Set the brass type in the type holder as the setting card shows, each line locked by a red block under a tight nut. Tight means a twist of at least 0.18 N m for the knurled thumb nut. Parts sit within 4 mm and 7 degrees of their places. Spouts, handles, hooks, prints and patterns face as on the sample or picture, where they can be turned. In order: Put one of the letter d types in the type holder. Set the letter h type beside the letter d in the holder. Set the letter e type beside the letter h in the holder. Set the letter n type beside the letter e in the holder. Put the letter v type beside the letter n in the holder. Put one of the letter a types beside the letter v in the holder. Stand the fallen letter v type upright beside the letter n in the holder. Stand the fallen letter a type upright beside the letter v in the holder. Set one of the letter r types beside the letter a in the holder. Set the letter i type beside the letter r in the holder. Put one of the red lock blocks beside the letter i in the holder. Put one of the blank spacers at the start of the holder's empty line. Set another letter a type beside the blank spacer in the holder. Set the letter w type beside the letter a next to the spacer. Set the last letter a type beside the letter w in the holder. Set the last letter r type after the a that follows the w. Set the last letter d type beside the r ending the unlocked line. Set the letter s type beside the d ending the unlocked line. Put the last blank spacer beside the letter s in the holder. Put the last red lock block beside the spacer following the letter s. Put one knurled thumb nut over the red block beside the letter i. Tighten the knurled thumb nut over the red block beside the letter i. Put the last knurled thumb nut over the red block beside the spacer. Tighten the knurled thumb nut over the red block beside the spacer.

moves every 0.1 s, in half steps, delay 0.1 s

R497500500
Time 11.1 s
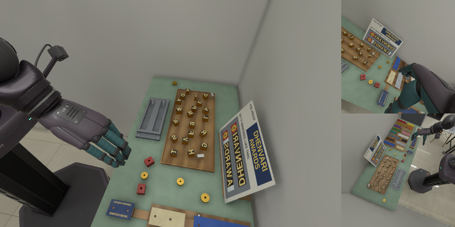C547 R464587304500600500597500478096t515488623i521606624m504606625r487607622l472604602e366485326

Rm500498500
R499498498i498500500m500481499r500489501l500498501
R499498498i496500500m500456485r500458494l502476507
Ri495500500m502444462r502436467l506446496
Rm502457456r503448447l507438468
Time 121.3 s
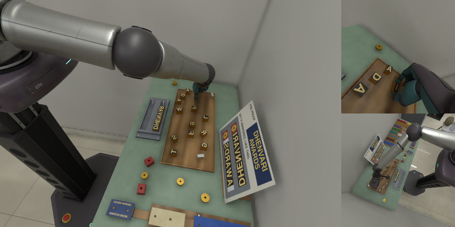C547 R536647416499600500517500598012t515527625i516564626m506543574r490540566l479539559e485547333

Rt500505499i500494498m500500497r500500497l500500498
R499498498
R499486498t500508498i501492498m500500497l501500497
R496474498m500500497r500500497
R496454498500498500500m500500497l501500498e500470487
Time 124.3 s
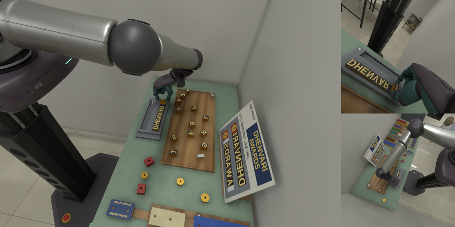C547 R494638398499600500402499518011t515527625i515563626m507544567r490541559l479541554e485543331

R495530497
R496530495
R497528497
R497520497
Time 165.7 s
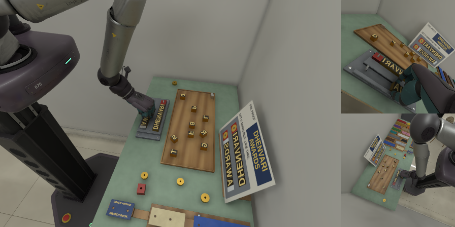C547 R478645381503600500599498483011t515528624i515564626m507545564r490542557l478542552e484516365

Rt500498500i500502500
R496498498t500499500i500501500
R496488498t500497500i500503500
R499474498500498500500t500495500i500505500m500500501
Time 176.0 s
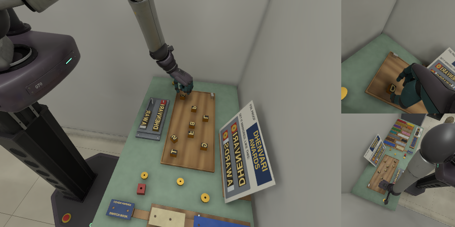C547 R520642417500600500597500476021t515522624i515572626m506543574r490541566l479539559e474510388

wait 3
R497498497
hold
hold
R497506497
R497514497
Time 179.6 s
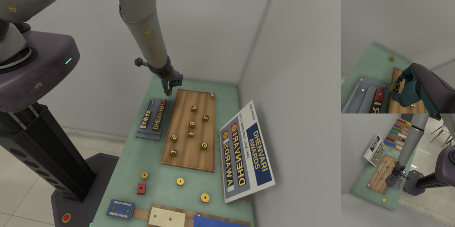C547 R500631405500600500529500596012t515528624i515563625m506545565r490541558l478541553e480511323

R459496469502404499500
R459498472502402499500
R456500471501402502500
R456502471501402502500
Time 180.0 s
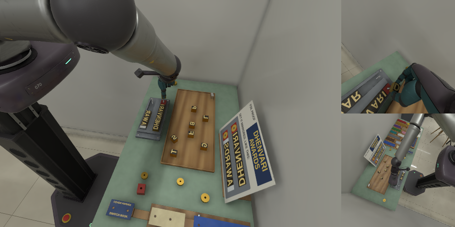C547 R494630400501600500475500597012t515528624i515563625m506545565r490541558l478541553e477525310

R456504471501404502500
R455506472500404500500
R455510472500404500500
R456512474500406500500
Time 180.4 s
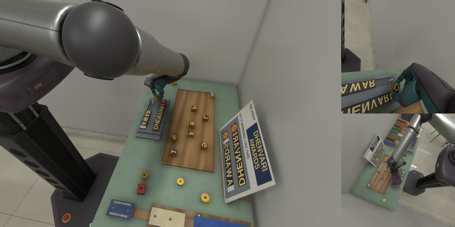C547 R487631396501600501428500570012t515528624i515563625m506545565r490541558l478541553e479531312

R461514477498414501500
R468518482498426501500
R477522488497446500500
R484526490500466500500
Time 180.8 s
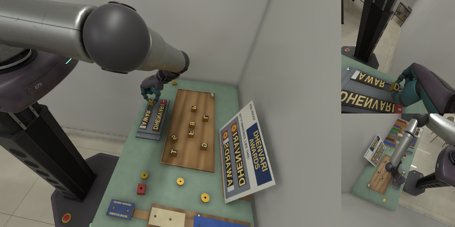C547 R481634392500600501404500529012t515528624i515563625m506545565r490541558l478541553e482533320

R489520493500482500500
R495510497
hold
hold
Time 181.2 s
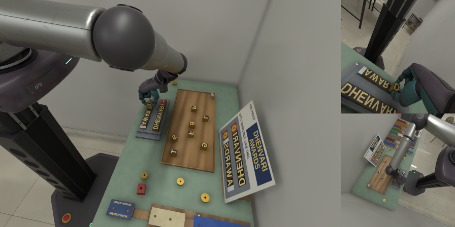C547 R480637391500600501402499518012t515528624i515563625m506545565r490541558l478541553e483535322

hold
R496504498499502498500e498508494
R493512498e498510494
R493522498500502497500
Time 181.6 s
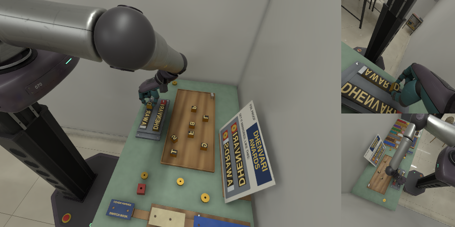C547 R480638391500600501402500518012t515528624i515563625m506545565r490541558l478541553e483536322

R495530497
R496530498
R497528497
R497520497
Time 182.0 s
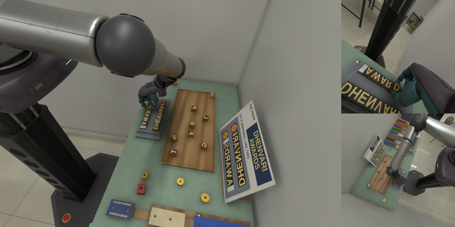C547 R479643391501600501402501519012t515528624i515563625m506545565r490541558l478541553e483539323

R497514497
R497506497
hold
hold
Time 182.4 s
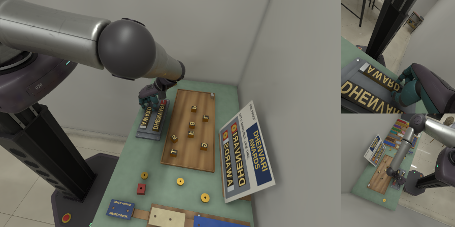C547 R479645391501600501402501519012t515527624i515563625m506545565r490541558l478541553e483540323

Rt501504499i501496499
Rt500501500i500501500
Rt500498500i500502500
R499496498t500499500i500501500
R499486498t500498500i500503500
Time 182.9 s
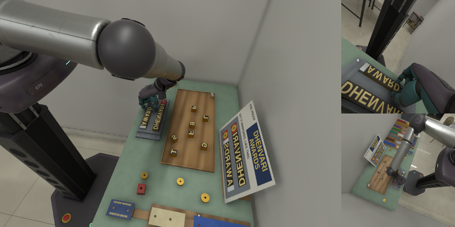C547 R479645391501600501402501519014t515525624i515564625m506545565r490541558l478541553e483540323

R499472498499502498500t500496500i500506500
R499458496500512500500i500507500m500498504r500500503l500500502
R502454493500524500500m500499504r500500504
R507458487500546500500t500499500m500500506r500499503l501497504
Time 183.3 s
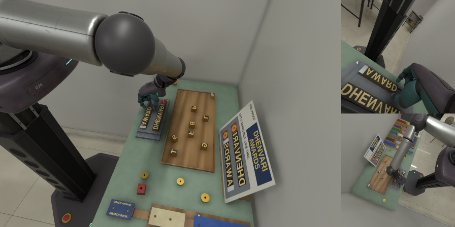C547 R479640390501600501403501524020t515522624i515571625m506544568r490541560l478541554e482536320

R512466480500566500500m500500506r500500502l501498503e470478424
R515474475500582500500r500500502l501499504
R519478469502590499500r500500502
R520482468502594499500m500500501r500500502l500500502
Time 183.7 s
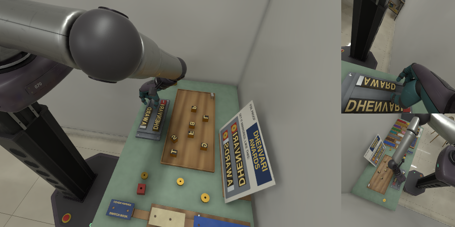C547 R482635387501600500421501561021t515522624i515572625m506543573r490541563l479539558e477531308

R522484467502596499500r500500502
R524488465500596500500m500500501r500500502l500500501
R525490464500598500500
R524492463502596499500
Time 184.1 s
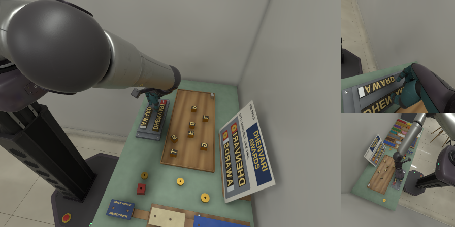C547 R486633382501600499464502593021t515522624i515572625m506543574r490541565l478539560e469525297

R524494463502596499500
R524496463502596499500
R527498463502596499500
R527498463502596499500
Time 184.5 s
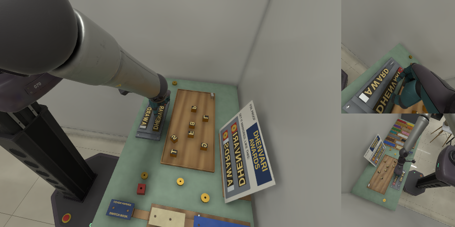C547 R490632376501600499518501598021t515522624i515572625m506543574r490541566l478539560e466514295

R527500463502596499500
R527500463500596497500
R528500462500596497500
R527502460499596498500
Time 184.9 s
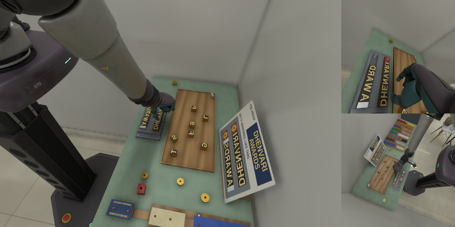C547 R495632370500600500566500575021t515522624i515572625m506543574r490541566l478539560e470504305

R527504460499596498500e528486563
R525504461499596498500e527498558
R524506463499596498500e526506554
R522508464499596498500e528512554
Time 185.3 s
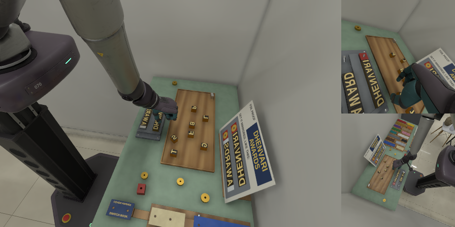C547 R500633363500600500596500529021t515522624i515572625m506543574r490541566l478539560e474502315

R521510465499596498500e529518551
R522512467499596498500e527524543
R522512470500596500500e525530537
R519514472500596500500e522534531
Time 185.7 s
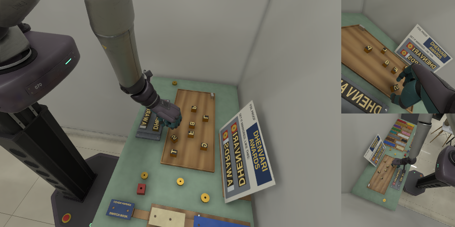C547 R504635357501600499597499475021t515522624i515572625m506543574r490541566l478539560e478505321

R518516475500594500500e521538526
R514520479500586500500
R511522481500574500500
R506526488500554500500
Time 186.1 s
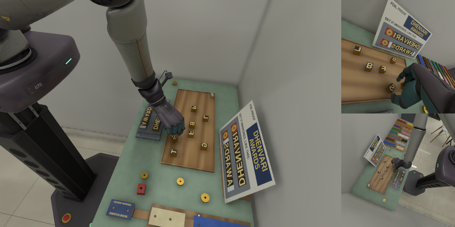C547 R507638353501600499573499432021t515522624i515572625m506543574r490541566l478539560e481512325

R502528490500534500500
R501520494500518500500
hold
hold
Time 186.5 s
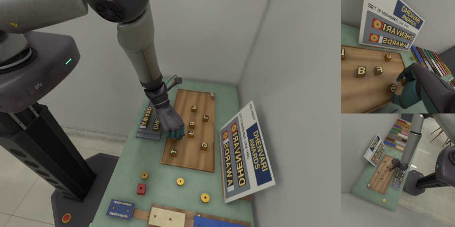C547 R507642352500600499561499421021t515522624i515572625m506543574r490541566l478539560e482516326

hold
R500508500500498500500
R500516500
R500524500501498502500
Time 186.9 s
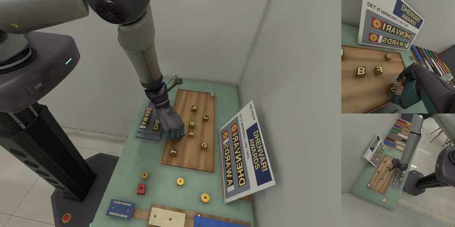C547 R507643352500600499562499421021t515522624i515572625m506543574r490541566l478539560e483517327

R500524500t500505500i499496500
R499520498
R499514498i500495500
Rt500504500i500495500
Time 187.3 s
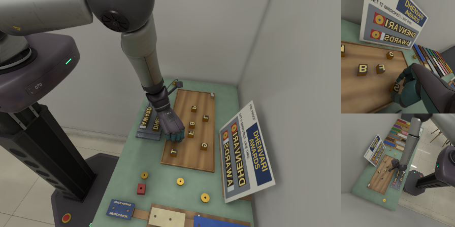C547 R508647352499600500562500421015t515526624i515569625m507543574r490541566l478539560e483520327

Rt500503500i500495500
R497500500t500504500i500495500
Rt500499500i500499500
Rt500504499i501495499m500500499r500500499l501500499
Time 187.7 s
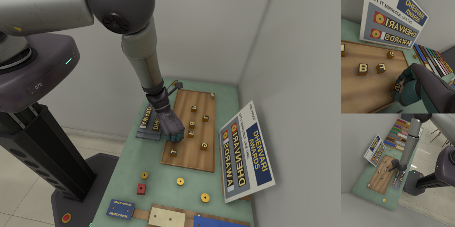C547 R508647353500600500562500421012t515528624i515565626m507543574r490541566l478539560e483520327

R497498500t500507498i501493498m500500497r500500497l501500497
R499486498t501507498
R499470498t501508498i501493498m500500497r500500497
R497450503502498499500m500500497r500500497l501500497
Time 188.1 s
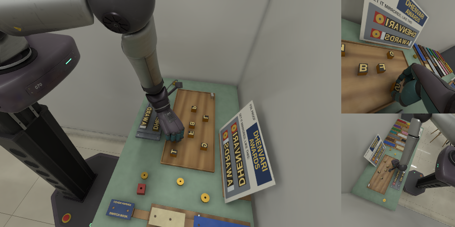C547 R508646353499600500562500422011t515528624i515564625m507544571r490541563l479539557e483519327

R492436509502496499500m500500497
R478434530500484500500m500500497r500500497e488448504
R464442555500474500500m500500497r500501497l500501498e493456516
R447452584500460500500e499468534
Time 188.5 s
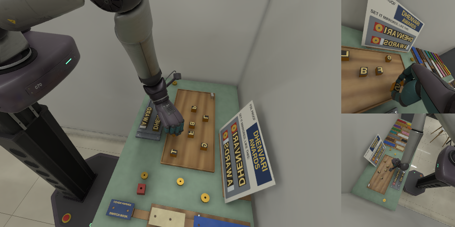C547 R505636357500600500567500426011t515528624i515564625m507544568r490541559l479539554e481511327

R437462603500450500500m500500497
R428474615500444500500m500501498r500501499l500501499
R425486620500442500500
R423500621500444500500
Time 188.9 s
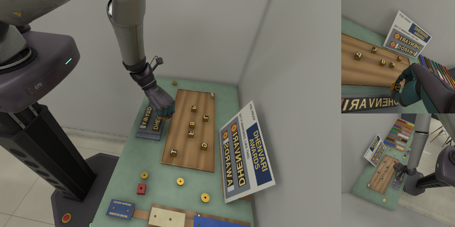C547 R495631374500600500586500449011t515528624i515564625m507544565r490542558l479541553e482508337

R425512617500446500500
R432520604500450500500e513542580
R444524587502458499500
R460528558502472499500
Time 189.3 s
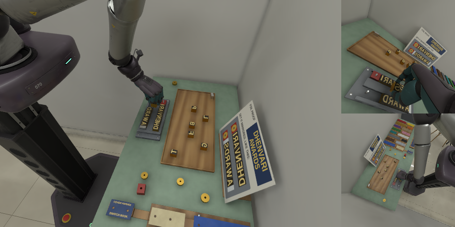C547 R484634392500600499597500475011t515528624i515564625m507545565r490542558l479541552e485513351

R477528532502484499500
R489520512
hold
R497502500
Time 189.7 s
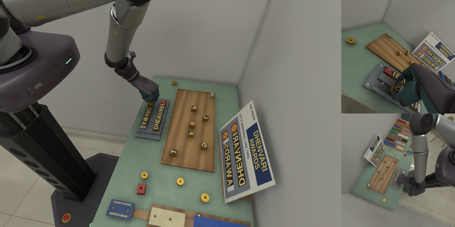C547 R481637397501600500598499482011t515528624i515564625m507545565r490542558l479541552e485518355

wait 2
R496504498497498500500
R496510498493498498500
R495520497
R496528498
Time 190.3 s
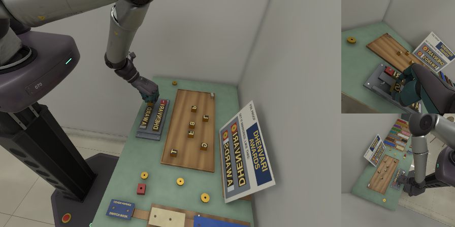C547 R481639397501600498599499483011t515528624i515564625m507545565r490542558l479541552e486519357

R497530497
R499526496499500498500
R497520497
R497512497
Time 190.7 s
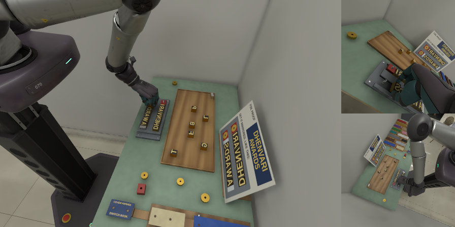C547 R481644396501600497599498483011t515528624i515564625m507545565r490542558l479541552e486523359

R497506497
R497502497
hold
hold
Rt500503499i500496499
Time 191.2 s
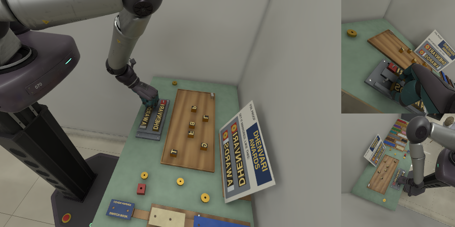C547 R481645396502600496599498483011t515528624i515564625m507545565r490542558l479541552e486524359

Rt499500500i500499500
R499498498t500498500i500502500
R499496498t500499500i500501500
R499484498t500497500i500503500
R499470498500498500500t500496500i500505500
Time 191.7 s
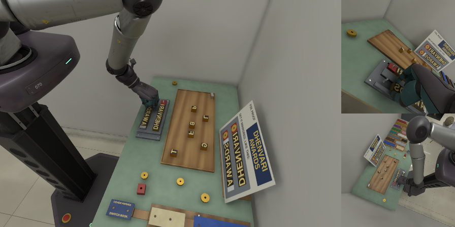C547 R481645396502600496599498483014t515526624i515566625m507545565r490542558l479541552e486524359

R510458502498492501500t500495500i500505500m500500502r500499504l500499503
R525454508496482501500t500497500i500504500m500499507l500499504
R554460518493464501500m500499507l500499503e489438486
R582470529487444500500m499500506r500500502l500500502e487438487
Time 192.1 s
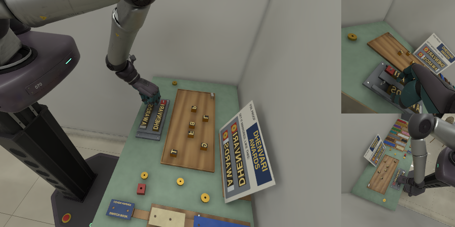C547 R483639397501600495599498489021t515522624i515571626m507544569r490541561l478540556e485515357

R610478534483428498500m499500503r500500502l500500502
R624484539482418497500
R629490542482414494500m500500501r500500502l500500502
R632494542484412493500m500500501r500500502
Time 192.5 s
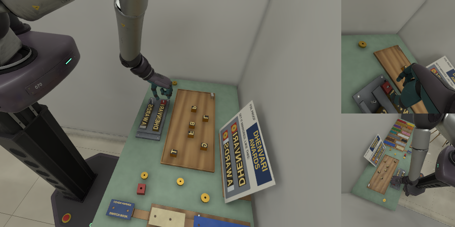C547 R501635402505599487596498528021t515522624i515572626m506543573r490541563l478540558e483507357

R632498542484410490500
R634500541486410489500r500500502
R631504541486410486500r500499501l501499501
R630506539489410483500
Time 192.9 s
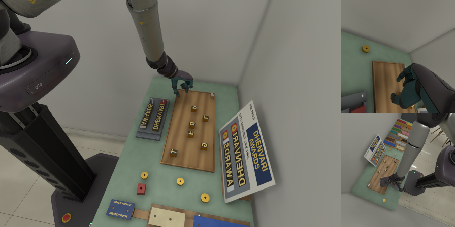C547 R523635410518597484570499571021t515522624i515572626m506543574r490541566l478540559e483507357

R628510538491412482500
R626514532493414482500
R615520525496422483500
R596524517497436484500
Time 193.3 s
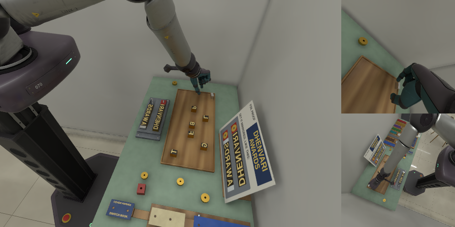C547 R545637417533594491527499596021t515522624i515572626m506543574r491540566l479539560e487524347

R568528507498456488500e500620472
R539528504501474492500e498586494
R517522502
hold
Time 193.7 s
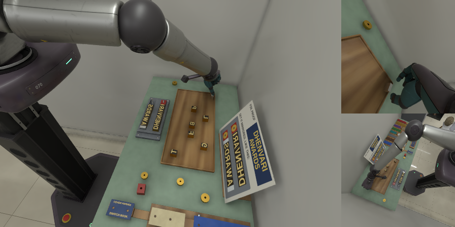C547 R557641419540592500502500600021t515522624i515572626m506543574r491540566l479539560e487540343

hold
R499500498500500500500
R497498497
hold
R496502498
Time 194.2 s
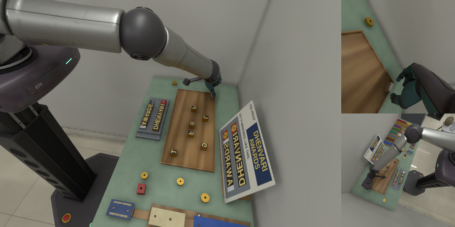C547 R557642420541591500501499600021t515522624i515572626m506543574r491540566l479539560e487541343

R494508499
R493516498499498498500
R493522498
R496520498t500504501i500494500
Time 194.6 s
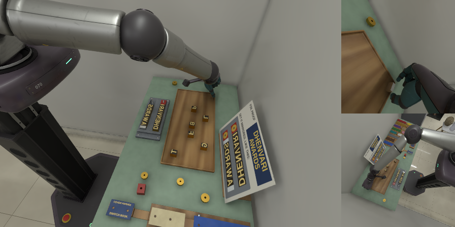C547 R556645419541591500500500600021t515522624i515572626m506543574r491540566l479539560e486543344

R496516498498500501500
R497508500t500504500i500494500
Rt500506500i500494500
Rt500506500i500494500
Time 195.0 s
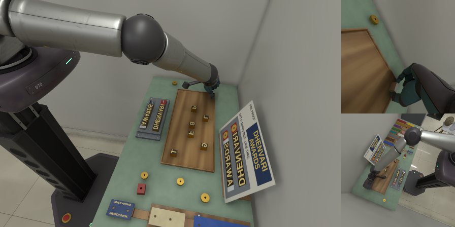C547 R556647419540591500500500600013t515526625i515566626m506543574r491540566l479539560e486545345

Rt500505500i500494500
Rt500503499i500495499
R499500498t501506498i501493498m500500497r500500498l500500498
R499492498r500500497
R499478498t500510498i501491498m500500497l501500497
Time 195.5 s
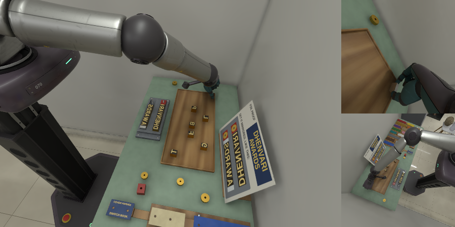C547 R556647419540591500500500600011t515527625i515563626m506544573r491540565l479539559e486545345

R496460498502502499500t500509498m500500497r500500497
R492442496502504499500m500500497r500500497l500500497
R473438496500516500500
R447444492500534500500m500500497r499501498l500501498
